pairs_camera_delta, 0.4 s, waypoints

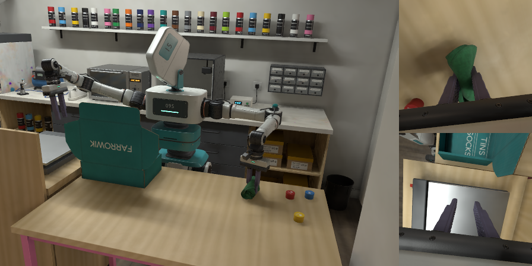R -707 -86 1645, 10 95 28, -26 30 -92, 40. L 247 267 1508, -4 95 31, -84 -20 50, 24. Base. Camera 747, 4 -95 -32

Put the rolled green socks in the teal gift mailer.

R: position x=+0 y=+0 z=+0 | L: position x=-79 y=-111 z=-6 rotation rx=+1.8 ry=-4.1 rz=+1.3 grip=-1 | base forward=+0 left=+0 turn_left=+0.0
